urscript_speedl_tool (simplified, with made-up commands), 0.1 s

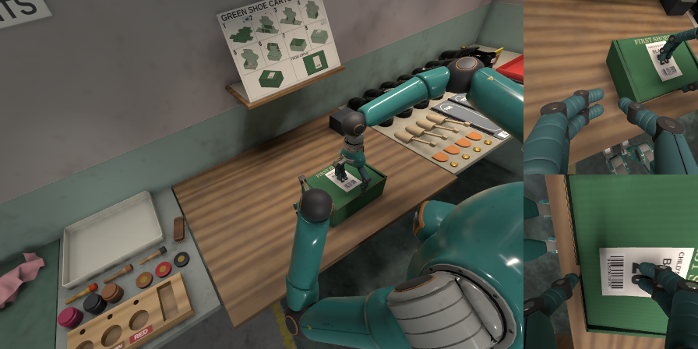R 226 700 635, 5 100 -7, -56 9 82, 78, tips 0 -51 145, 12 44 146, -12 44 146. L 67 639 497, 5 79 61, 97 -19 17, 18, tips 0 18 145, 12 -17 147, -12 -17 146. Base. Camera 824, -10 70 71, 99 14 0

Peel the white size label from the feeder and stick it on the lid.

right: speedl(in_tool([0.001, -0.035, 0.008, 0.00, 0.00, 0.00]), a=5)
right: rq_move(62)
right: set_thumb([0.000, 0.010, 0.003])
right: set_index([0.000, 0.017, -0.012])
right: set_middle([0.000, 0.018, -0.012])
left: speedl(in_tool([0.000, 0.000, 0.000, 0.00, 0.00, 0.00]), a=5)
left: rq_move(218)
left: set_thumb([0.000, 0.000, 0.000])
left: set_index([0.000, 0.000, 0.000])
left: set_middle([0.000, 0.000, 0.000])
set_base([0.000, 0.000, 0.00])
